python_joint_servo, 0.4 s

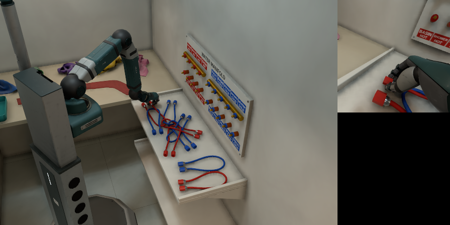R joints -5 64 111 -44 34, 606 84 799, 24 36 -90, 93 -36 11, 15, tips 15 30 126, 22 61 127, 6 59 127. Torso joints 718. Base. Camera -600 -1247 2046, 58 56 -59, 70 -72 0
arm.servo_j([-0.095, 1.112, 1.945, -0.771, 0.592])
arm.gripper.move(0.015)
arm.move_thumb(0.015, 0.030, 0.126)
arm.move_index(0.022, 0.061, 0.127)
arm.move_middle(0.006, 0.059, 0.127)
torso.move(0.718)
base.move(0.000, 0.000, 0.000)

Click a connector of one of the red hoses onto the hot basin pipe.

arm.servo_j([-0.089, 1.040, 1.996, -0.747, 0.605])
arm.gripper.move(0.000)
arm.move_thumb(0.016, 0.065, 0.112)
arm.move_index(0.020, 0.048, 0.123)
arm.move_middle(0.005, 0.042, 0.117)
